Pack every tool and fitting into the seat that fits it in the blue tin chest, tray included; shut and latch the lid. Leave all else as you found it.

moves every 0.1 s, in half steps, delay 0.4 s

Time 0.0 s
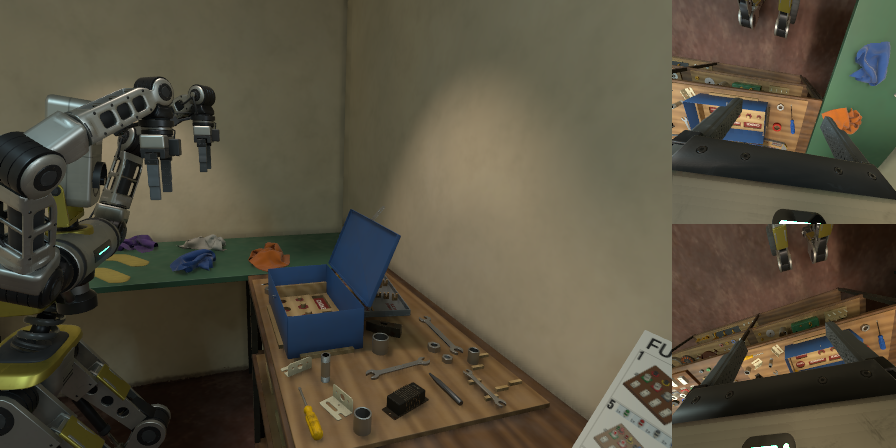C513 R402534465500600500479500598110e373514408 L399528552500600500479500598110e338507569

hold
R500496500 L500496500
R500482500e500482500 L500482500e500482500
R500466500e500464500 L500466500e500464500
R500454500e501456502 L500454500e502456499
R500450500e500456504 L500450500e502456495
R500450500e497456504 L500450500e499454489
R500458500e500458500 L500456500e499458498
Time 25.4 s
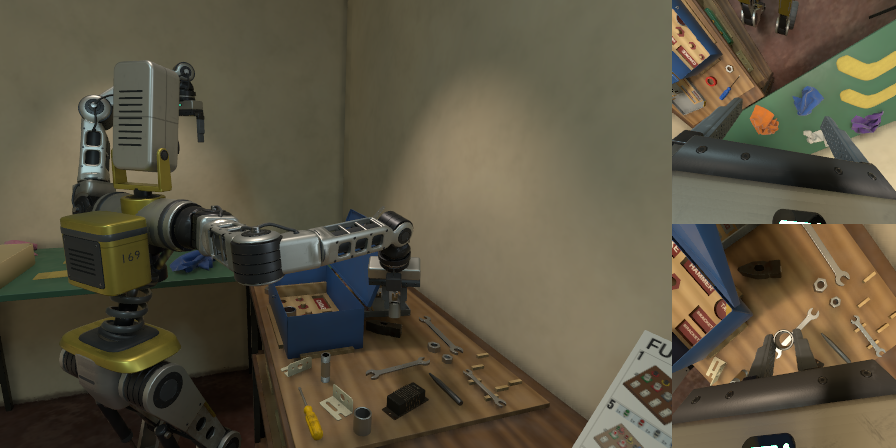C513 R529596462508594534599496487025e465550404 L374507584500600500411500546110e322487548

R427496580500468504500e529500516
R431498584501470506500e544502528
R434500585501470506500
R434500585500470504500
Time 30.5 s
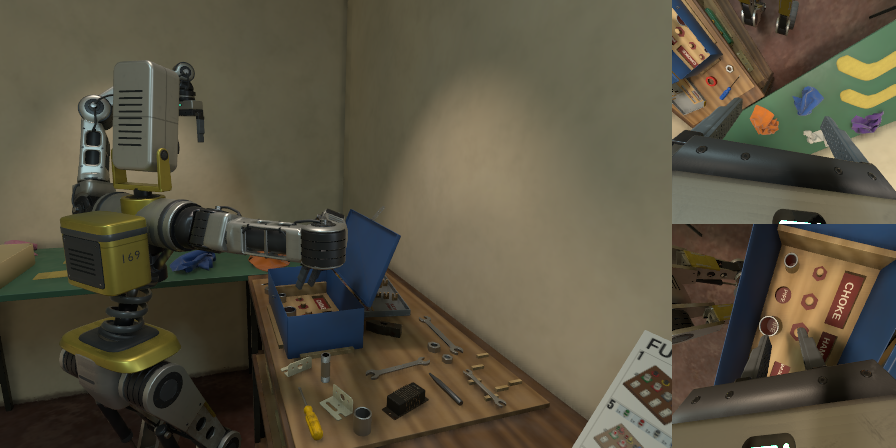C513 R479606513466592518568511573038e493553433 L374507584500600500411500546110e322487548

R562472420490518494500
R562472420491518496500
R562470420491518496500e474496477
R564472421490518494500
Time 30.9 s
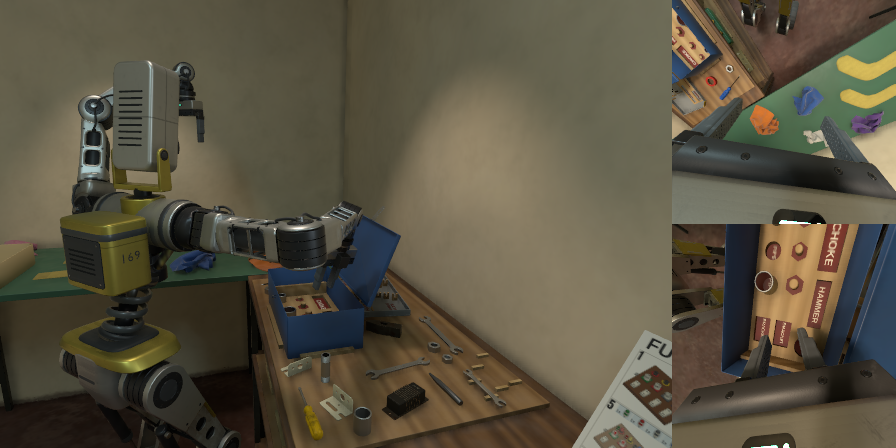C513 R495599492472595515579514560038e482548418 L374507584500600500411500546110e322487548

R569472425489518492500
R576472435490518494500
R587474450492518493500
R597480469492520493500
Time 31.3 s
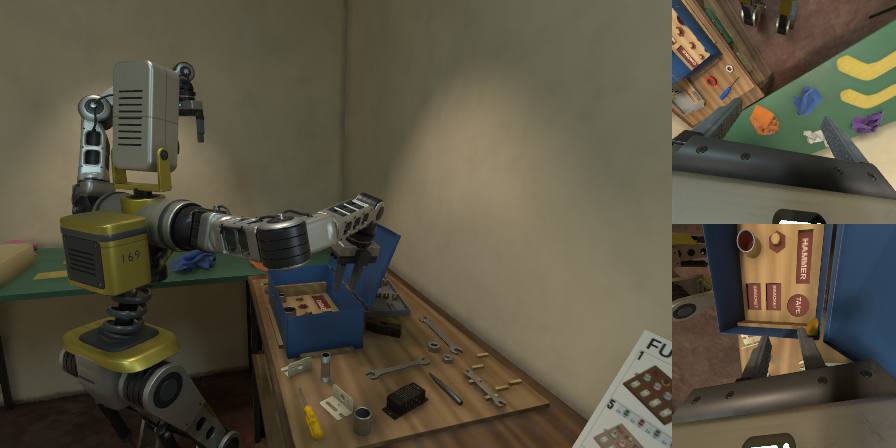C513 R507593477477597513586514549038e477546413 L374507584500600500411500546110e322487548

R603484493492520493500e553498553
R604490517491518491500
R600500535493518490500
R598512548493520490500
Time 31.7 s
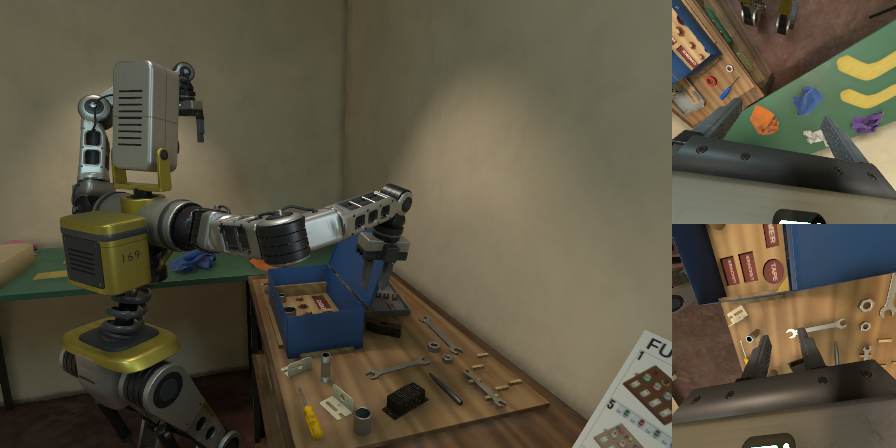C513 R524587463483598509593513535038e477545413 L374507584500600500411500546110e322487548

R588530551494520492500
R578552549494520492500
R566570540493518490500
R550588530494518489500
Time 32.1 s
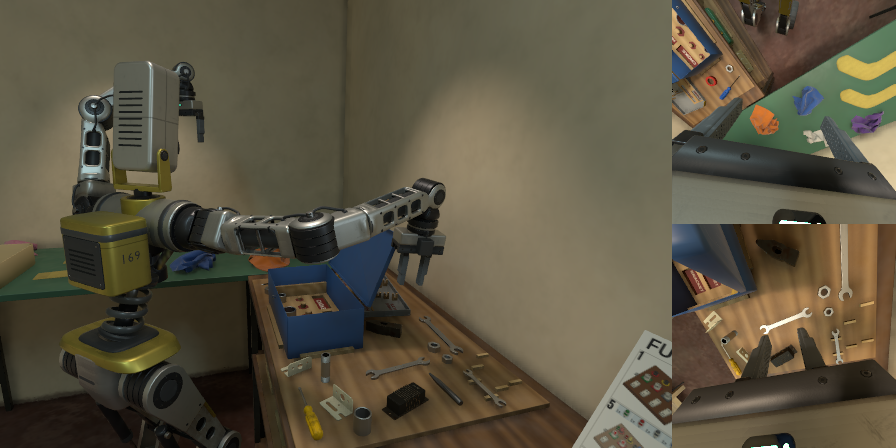C513 R547585467489599506597509521038e490547427 L374507584500600500411500546110e322487548

R533598519494518489500
R517604511495516491500
R508598507497510495500
R504580503
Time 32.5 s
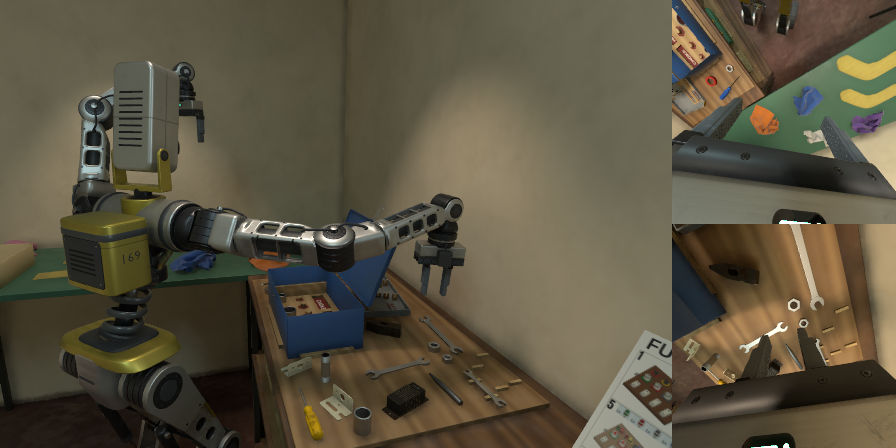C513 R563600476496600502600504504038e500559449 L374507584500600500411500546110e322487548

R501554502501502497500
hold
R500504500
hold
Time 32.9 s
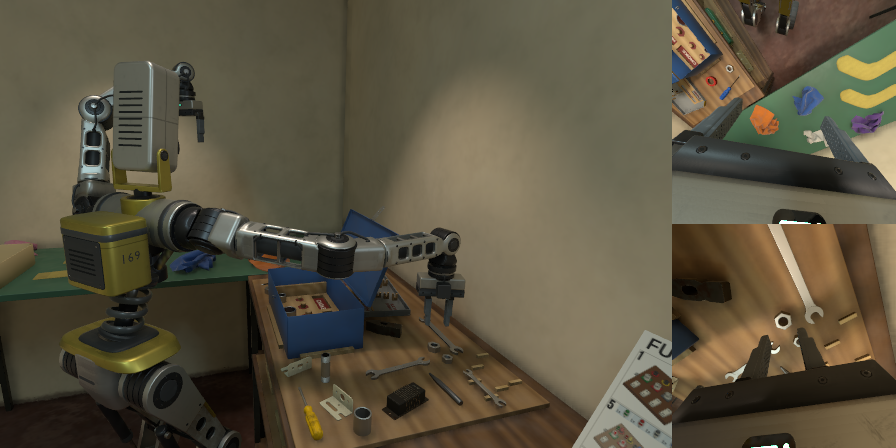C513 R565619478499600499600501496038e500563449 L374507584500600500411500546110e322487548

hold
R497516499500500500512
R497532499500502500500
R497538499
R498538501
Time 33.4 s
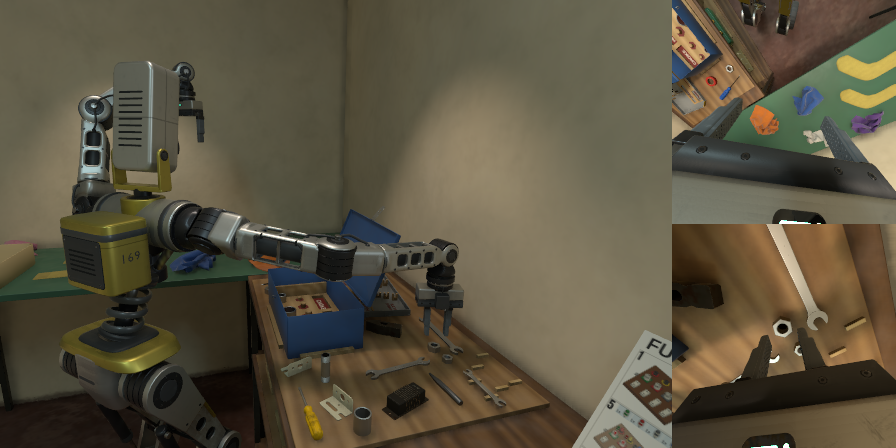C513 R566624478500600500600500495038e499564449 L374507584500600500411500546110e322487548

R500530500
R500520500
R500510500
hold
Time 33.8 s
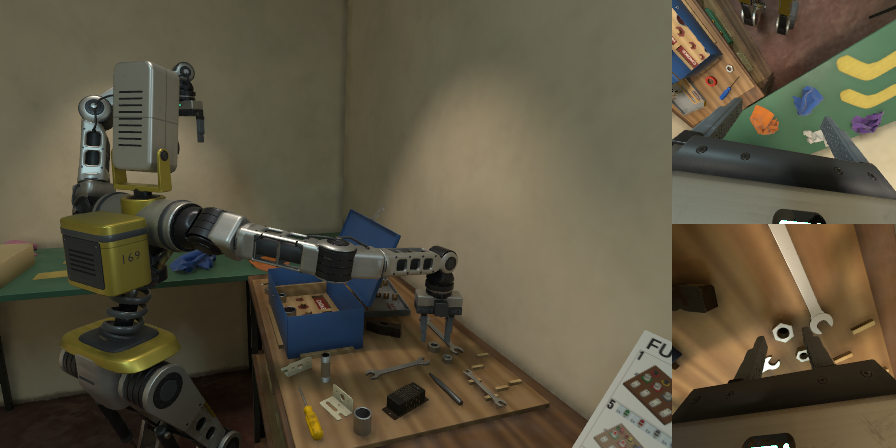C513 R565630478500600500600500494050e499566449 L374507584500600500411500546110e322487548

hold
hold
R500500500500500500460
R500500500500500500460
